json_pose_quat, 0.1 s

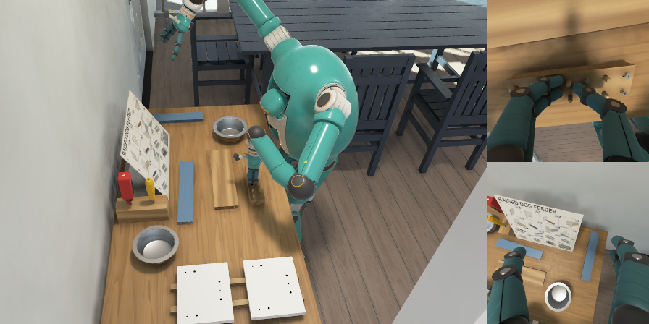R 506 -262 474, 56 0 -83, 4 -100 3, 126, tips 0 -75 146, 12 74 147, -12 74 147. L 285 148 50, 0 0 -100, -43 -90 0, 15, tips 0 16 145, 12 -16 147, -12 -15 146. Base. Camera 805 1254 1283, -29 -67 -68, -93 36 4
{"right": {"position": [0.506, -0.262, 0.474], "rotation": [0.006, 0.957, 0.023, 0.290], "gripper": 0.126, "thumb": [0.000, -0.075, 0.146], "index": [0.012, 0.074, 0.147], "middle": [-0.012, 0.074, 0.147]}, "left": {"position": [0.285, 0.148, 0.050], "rotation": [0.001, 0.976, -0.219, 0.002], "gripper": 0.015, "thumb": [0.000, 0.016, 0.145], "index": [0.012, -0.016, 0.147], "middle": [-0.012, -0.015, 0.146]}, "base": [0.000, 0.000, 0.000]}

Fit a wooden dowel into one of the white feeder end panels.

{"left": {"gripper": 0.009, "thumb": [0.000, 0.011, 0.145], "index": [0.012, -0.011, 0.147], "middle": [-0.012, -0.011, 0.146]}}
